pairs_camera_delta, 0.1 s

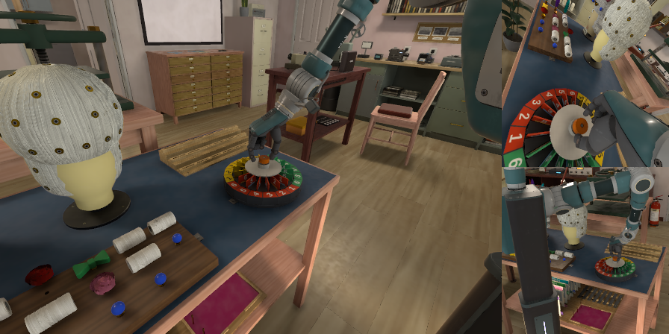R 34 -30 691, -4 86 51, -97 9 -22, 24, tips 15 20 124, 15 74 125, 6 44 74, -10 40 66, -22 39 60. Base. Camera 414, 4 -87 -50

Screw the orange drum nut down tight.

position x=+1 y=+2 z=-1 rotation rx=-0.3 ry=-9.4 rz=-5.6 grip=-5 thumb thumb_x=+0 thumb_y=+4 thumb_z=+0 index index_x=+0 index_y=-5 index_z=+0 middle middle_x=+0 middle_y=+0 middle_z=+0 ring ring_x=+0 ring_y=+0 ring_z=+0 little little_x=+0 little_y=+0 little_z=+0 | base forward=+0 left=+0 turn_left=+0.0
